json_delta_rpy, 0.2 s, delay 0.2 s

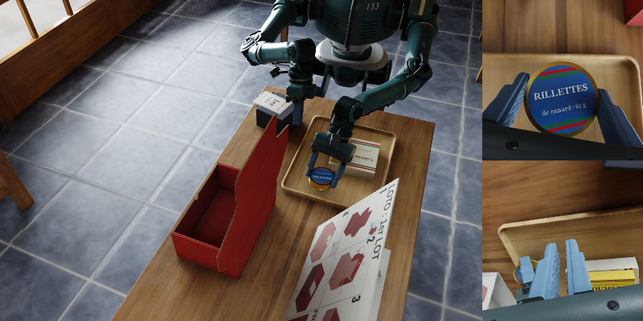R 590 -69 132, 25 8 -96, -97 7 -25, 9. L 723 40 49, 53 -15 -84, -28 -96 0, 71. Base. Camera 1523 118 925, -65 -26 -71, -34 94 -4

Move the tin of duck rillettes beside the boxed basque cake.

{"left": {"position": {"x": -31.5, "y": 22.8, "z": 11.2}, "rotation": {"roll": 0.0, "pitch": -0.3, "yaw": -9.6}, "grip": 0.56}}
